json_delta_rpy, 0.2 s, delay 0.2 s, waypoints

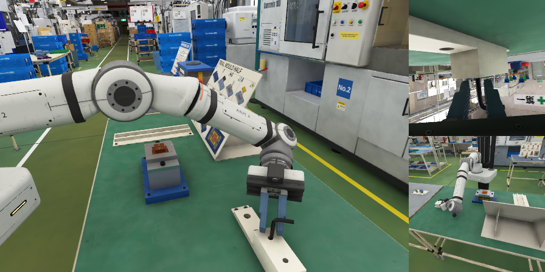R 699 45 63, -24 -91 -35, 97 -26 0, 19. Base. Camera 598 -315 405, -4 91 -40, 100 2 -4

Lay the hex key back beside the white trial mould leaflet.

{"arm": {"position": {"x": 0.6, "y": -0.2, "z": -0.5}, "grip": 0.00}, "base": {"forward": -1.0, "left": 0.0, "turn_left": 0.0}}
